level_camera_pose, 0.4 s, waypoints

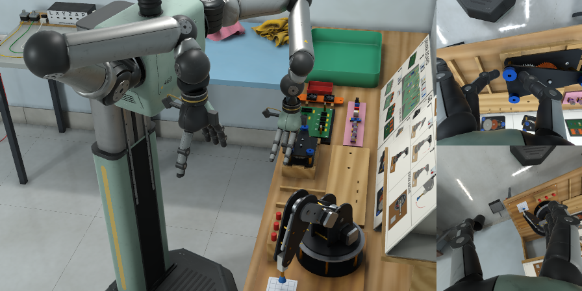R -81 896 1243, 0 100 -1, 54 1 84, 126, tips 0 -75 145, 23 74 147, 0 74 147, -23 74 147. L 189 1257 1765, -1 100 -4, 44 4 90, 33, tips 0 26 145, 23 -102 130, 0 -25 147, -23 -98 134. Camera 1353, -2 57 82, 100 4 0
R480724561500600499554501584126t500500500i500500500m500500500r500500500 L547814691499600496544504590033t500500500i500500500m500500500r500500500

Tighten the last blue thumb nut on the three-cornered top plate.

R480724561500600500554500584126 L547814691499600496536504593031t500499501m500502500r500495496
